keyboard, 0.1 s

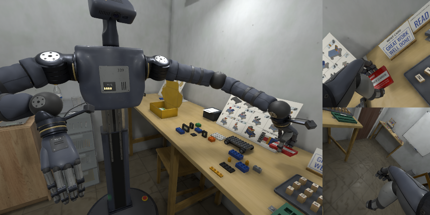R -227 328 320, 0 100 0, 66 0 -75, 78, tips 15 0 124, 21 93 126, 4 93 126, -13 94 122, -28 95 107. L 583 379 595, 0 100 0, -92 0 -40, 53, tips 15 -13 125, 21 -81 125, 4 -81 125, -13 -81 121, -27 -78 109. Base. Camera 477, 1 32 95, 100 -3 0

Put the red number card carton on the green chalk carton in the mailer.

R> x1 L> r2 w1 x15
